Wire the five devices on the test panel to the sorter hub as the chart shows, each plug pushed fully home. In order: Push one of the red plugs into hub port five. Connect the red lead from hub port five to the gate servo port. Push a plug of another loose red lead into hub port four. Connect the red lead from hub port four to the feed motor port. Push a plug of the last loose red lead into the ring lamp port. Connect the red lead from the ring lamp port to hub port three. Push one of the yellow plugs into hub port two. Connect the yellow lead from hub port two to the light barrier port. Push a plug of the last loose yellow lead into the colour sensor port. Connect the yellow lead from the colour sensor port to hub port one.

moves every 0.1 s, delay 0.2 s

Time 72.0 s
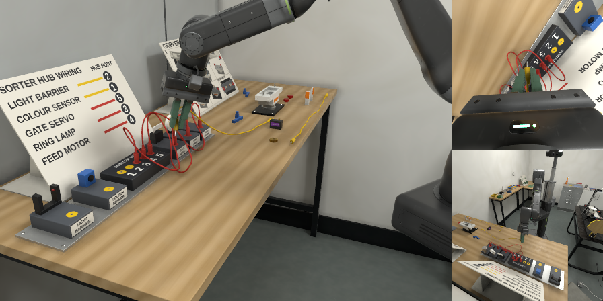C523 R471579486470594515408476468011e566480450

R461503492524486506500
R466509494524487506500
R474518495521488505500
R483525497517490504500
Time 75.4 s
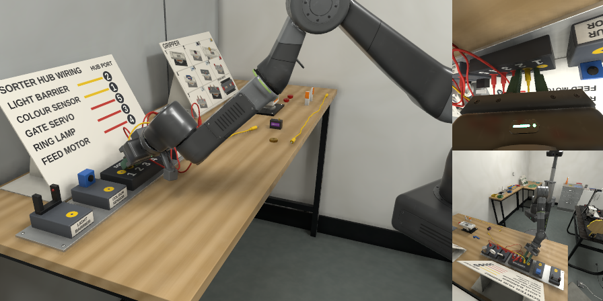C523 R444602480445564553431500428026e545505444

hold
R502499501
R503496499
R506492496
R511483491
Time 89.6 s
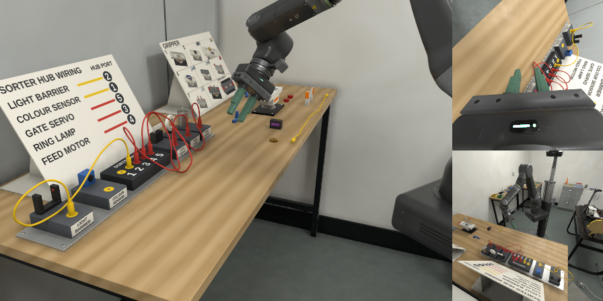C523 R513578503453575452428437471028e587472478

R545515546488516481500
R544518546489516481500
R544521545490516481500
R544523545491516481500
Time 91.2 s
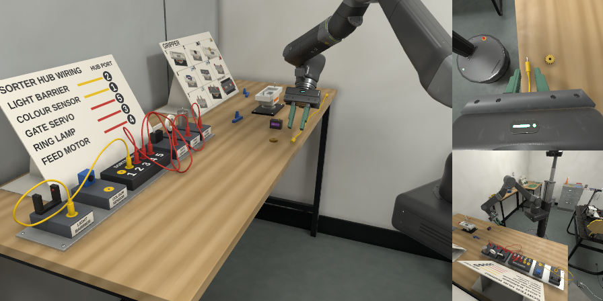C523 R560604551474579444409500541028e596496517

hold
R500499499
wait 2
R498505494500499500500
R496510489
R495515487500499500500
R495516490500499500500
R498514493
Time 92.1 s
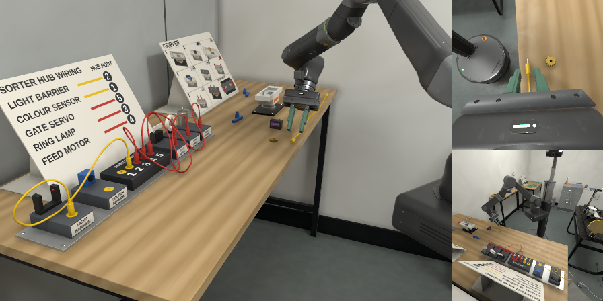C523 R559606549475579444409500540028e595496516

R500509497
R500504499
hold
hold
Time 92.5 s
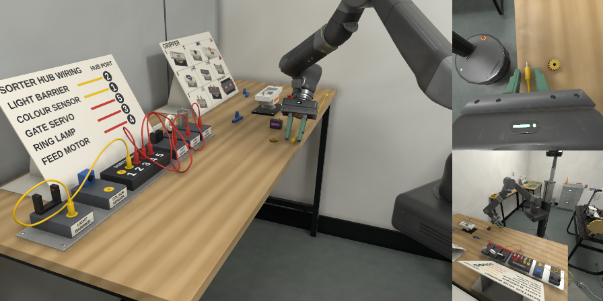C523 R558612546476579443408500540028e593499517

R500499499500500500472
hold
hold
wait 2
R501500500
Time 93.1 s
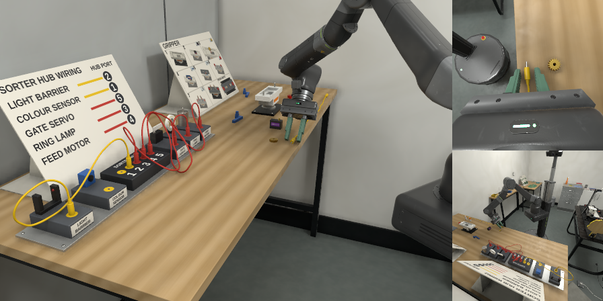C523 R557612546476579443408500540028e593499517

hold
hold
hold
R500493499
R500485497
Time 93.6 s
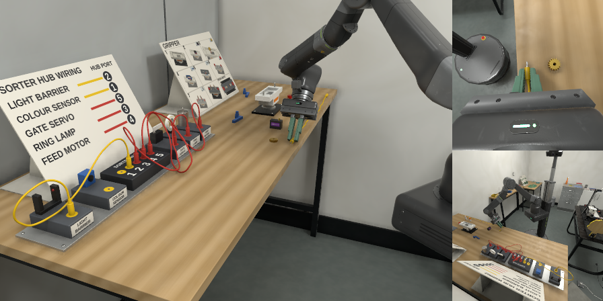C523 R557612546475579443408500540011e593499517

R497477489
R492475480
R485476467
R481480456
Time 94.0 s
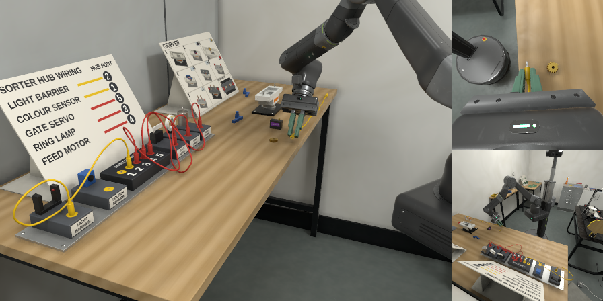C523 R557607545475579443408500540011e593495514

R478485447
R475489442
R474490441
R475491441
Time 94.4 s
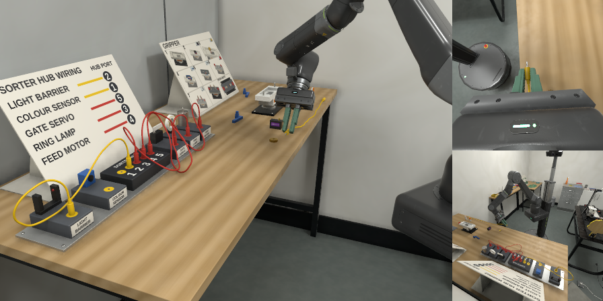C523 R549599528476579444408500540011e591484502

R475491441502498501500
R475492441504496502500
R475492441509493504500
R475492443513490506500
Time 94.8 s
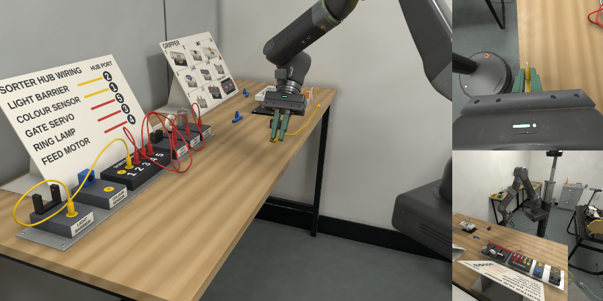C523 R537595503476580444408499539011e587476486

R476492444517487508500
R475493445520485509500
R475493445521484509500
R474492445521484509500
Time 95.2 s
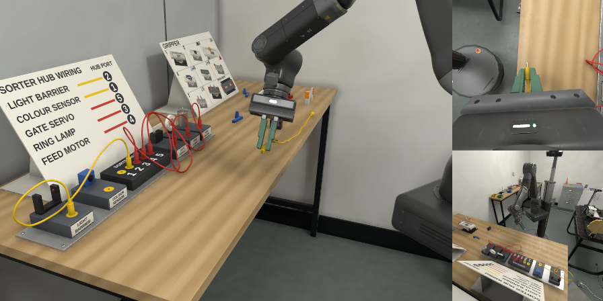C523 R526592478477587456404486524011e586468466

R472491447521484509500
R468489450521484509500
R463488454521484509500
R458486458521484510500
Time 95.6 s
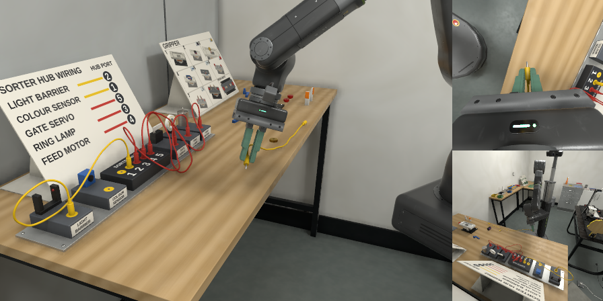C523 R514589455474594479404472494011e587464446

R453485463521483510500
R449485469521483510500
R447489480521484509500
R445493492522484510500
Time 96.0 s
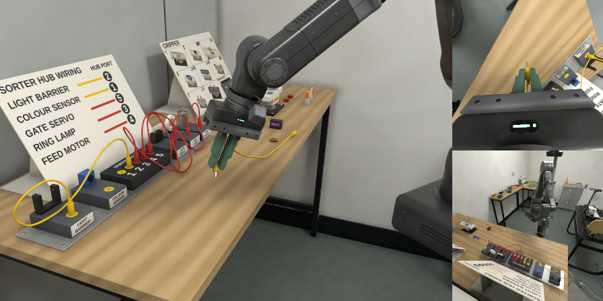C523 R496584437464593501414467461011e584466431

R444499509522484510500
R443504522521484510500
R442507532521484509500
R443509536521484509500
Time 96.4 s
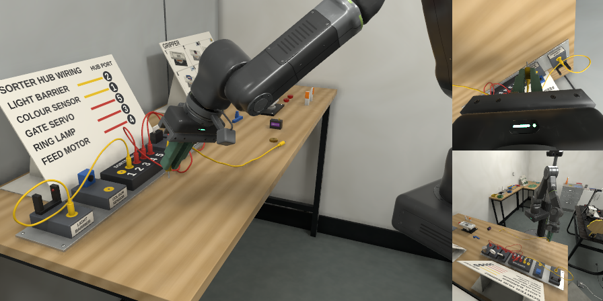C523 R473581432450584519431474432011e573474424

R448513534520486509500
R456517530517488508500
R468519523512491506500
R480519517508494504500
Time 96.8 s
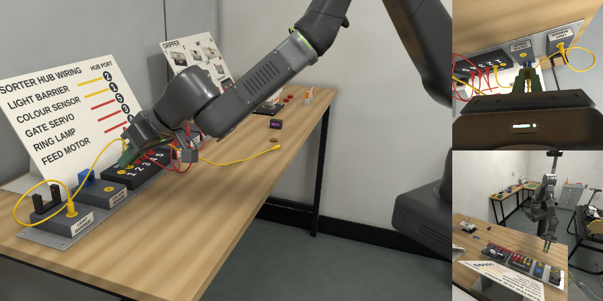C523 R449585444435570529451490413011e558487430

R491516511
R498512507
R501505504
hold
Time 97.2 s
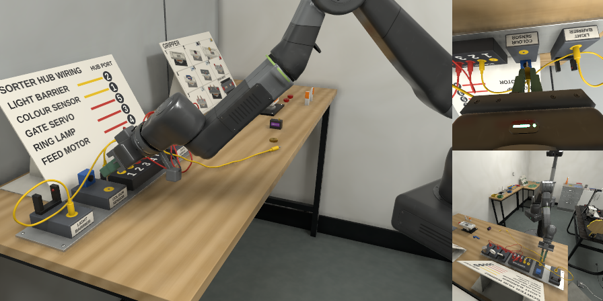C523 R439593450428562531460499408011e550497436

R501499502
R501499501501500500500
hold
hold
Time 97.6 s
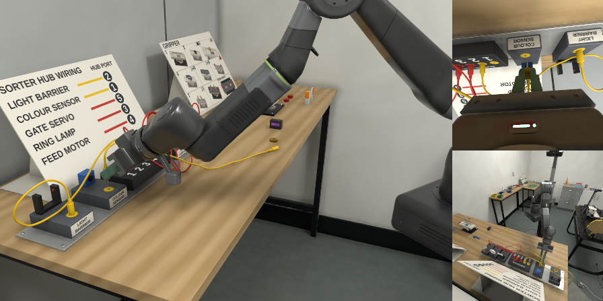C523 R439595451428562531460499408011e549498437

R502503501
R502506502
R502507502
R501505501
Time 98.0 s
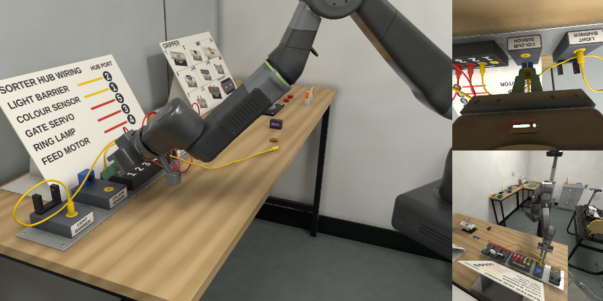C523 R439595451428562531460500408011e549499437

R501505500
R501506500
R502507500
R502507500
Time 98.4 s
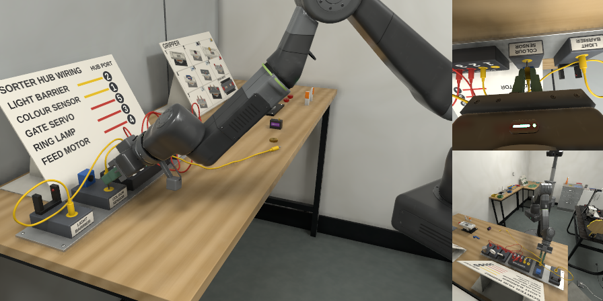C523 R439598451428562531460500408011e548500438

R501509500
R501510500
R501511501
R501512501
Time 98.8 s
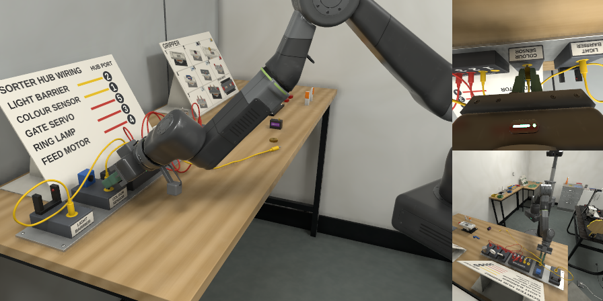C523 R439601451427561532460500408011e547502438

R501509501
hold
hold
R501506501
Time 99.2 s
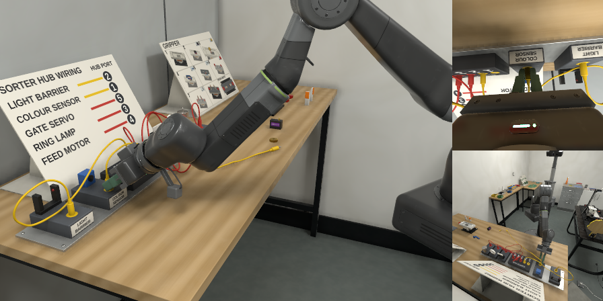C523 R439602451427560532460500408011e546503438

R501503501500500499515
R501503501500500499507
hold
hold
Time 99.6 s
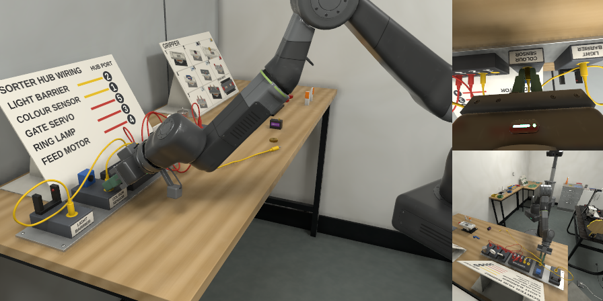C523 R439602451427561532460500408011e546503438

R501500499
R504497499
R508493498
R514484495
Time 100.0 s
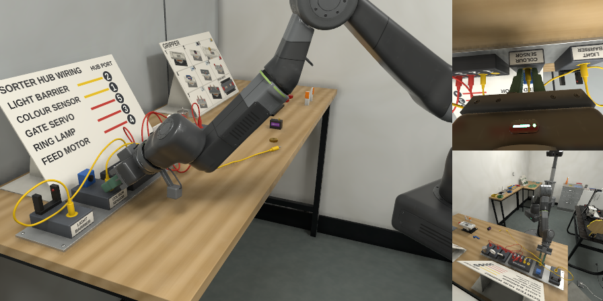C523 R439602451428561532460500408018e546503438

R520476493501500499510
R525467494505500497500
R527461498509501496500
R528461507514502492500
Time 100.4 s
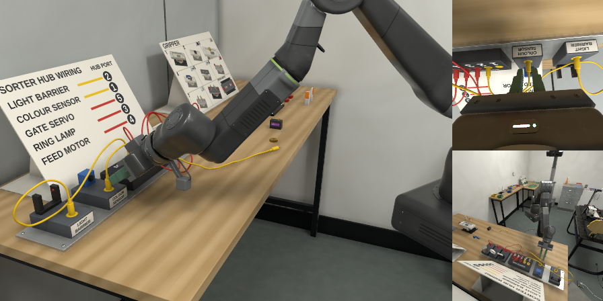C523 R445595449428562533460502408018e550496437

R529466517518502488500
R532476526521502484500
R536484534521502482500
R539492539520502479500
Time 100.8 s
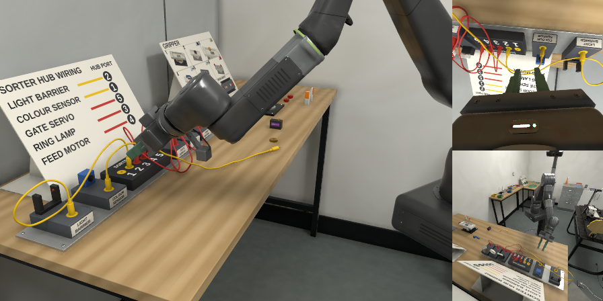C523 R457580453437562547461527412028e560484432

R542497542518502476500
R543500542515502474500
R543500542512502473500
R544501542509501472500
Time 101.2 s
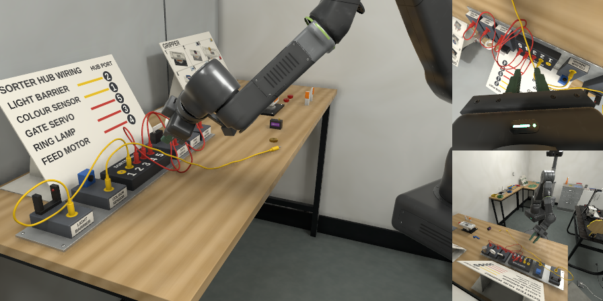C523 R473577469458564565474560424028e565480432

R544501541506501471500
R544500541503500471500
R544501539500499471500
R544503539498499470500
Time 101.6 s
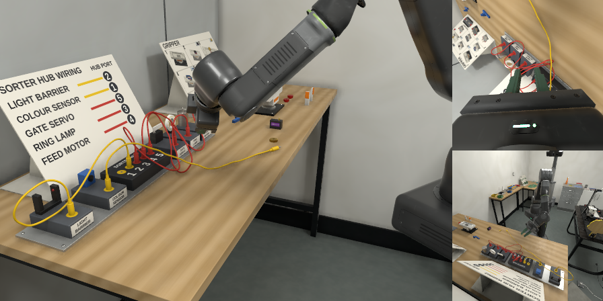C523 R491578486486568572501573432028e567478437

R543506538495498471500
R541511536492498472500
R540515535489497473500
R539521533487496474500
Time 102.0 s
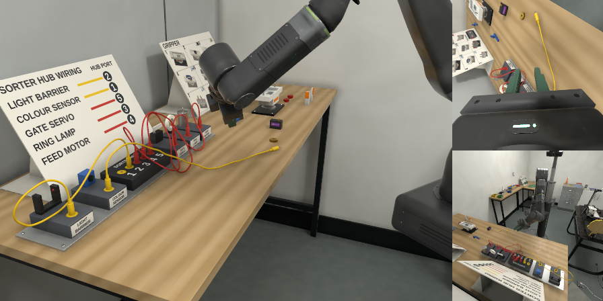C523 R509580502513572568533562429028e568477445

R538525532485496475500
R536528530484496477500
R533528527484496481500
R527527522486496485500
